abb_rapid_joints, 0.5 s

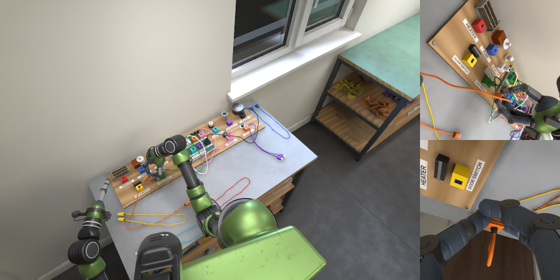R joints 5 25 101 42 -90 169, 615 -137 939, -9 44 -90, -88 -46 -14, 0, tips 0 -7 144, 12 -1 143, -12 17 147. L joints -7 -2 136 39 -50 144, 564 69 1028, 69 -37 -62, 44 -47 77, 126, tips 0 76 145, 12 -74 147, -12 -74 146. Torso joints 537. Base. Camera -46 -36 1995, 51 -33 -79, -57 -82 -2
T_ROB_R: MoveAbsJ [5.4,25.2,101.4,42.5,-90.2,169.3], vmax, fine, tool0;
T_ROB_R: g_MoveTo 0.0;
T_ROB_R: Set_thumb [0.0,-7.4,144.0];
T_ROB_R: Set_index [11.5,-1.3,142.6];
T_ROB_R: Set_middle [-11.5,17.2,147.4];
T_ROB_L: MoveAbsJ [-6.8,-1.8,135.8,39.4,-50.1,143.8], vmax, fine, tool0;
T_ROB_L: g_MoveTo 126.1;
T_ROB_L: Set_thumb [0.0,75.6,145.2];
T_ROB_L: Set_index [11.5,-73.7,146.5];
T_ROB_L: Set_middle [-11.5,-73.7,146.5];
Set_torso [537.0];
Set_base [0.0,0.0,0.0];

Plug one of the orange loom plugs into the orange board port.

T_ROB_R: MoveAbsJ [6.0,25.3,100.8,43.2,-90.2,169.1], vmax, fine, tool0;
T_ROB_R: Set_thumb [0.0,3.1,139.5];
T_ROB_R: Set_index [11.5,-5.2,139.7];
T_ROB_R: Set_middle [-11.5,-5.5,137.4];
T_ROB_L: MoveAbsJ [-7.5,-1.7,135.7,38.5,-50.0,144.3], vmax, fine, tool0;
T_ROB_L: g_MoveTo 125.9;
T_ROB_L: Set_thumb [0.0,75.5,145.2];
T_ROB_L: Set_index [11.5,-73.6,146.6];
T_ROB_L: Set_middle [-11.5,-74.2,146.4];
Set_base [0.0,-32.7,0.0];
